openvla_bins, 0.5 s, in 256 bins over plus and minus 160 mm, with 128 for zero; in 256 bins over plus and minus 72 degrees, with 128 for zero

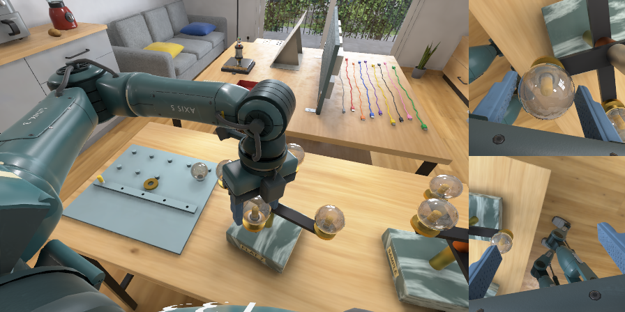R 530 171 122, 0 75 66, 18 65 -74, 110. L 40 99 423, 0 75 66, 89 -31 35, 66. Base. Head 28 42. Camera 580, 0 -74 -67

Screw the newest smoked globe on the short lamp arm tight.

128 128 128 128 128 128 255 128 128 128 128 151 149 119 128 128 128 128 128
